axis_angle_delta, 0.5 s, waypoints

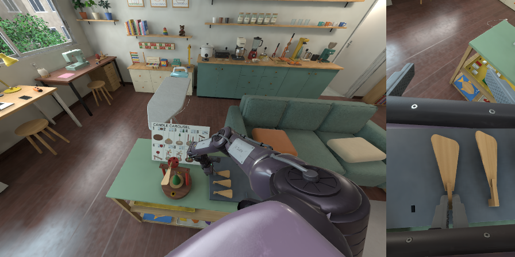R 412 -408 41, -31 -39 -87, -78 62 0, 5. L 240 397 347, 83 -2 -56, 7 -99 13, 110. Base. Head -34 43. Camera 138 -30 874, 60 -42 -69, -56 -83 2

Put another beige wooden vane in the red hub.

right position: 0.7 1.5 7.5; rotation: -0.08 0.02 1.00 5.4; gripper: 0.0
left position: 0.0 0.0 0.0
base: 0.0 0.0 0.0
head: 0.1 0.0
